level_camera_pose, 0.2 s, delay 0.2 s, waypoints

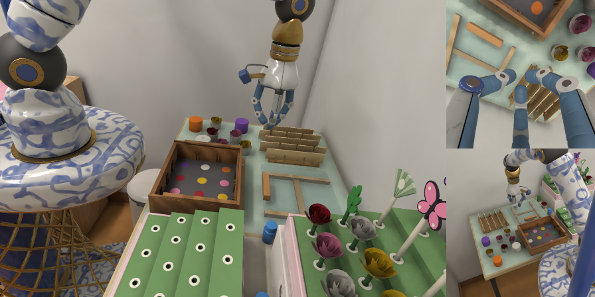R 136 287 569, -1 100 0, 7 1 100, 14, tips 0 -15 147, 13 8 146, -13 8 146. Base. Camera 1247, 4 55 83, 100 -8 0
R534572392499600500507501600014t500500500i500500500m500500500 B500500500

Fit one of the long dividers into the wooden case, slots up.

R549586408500600500509500600015
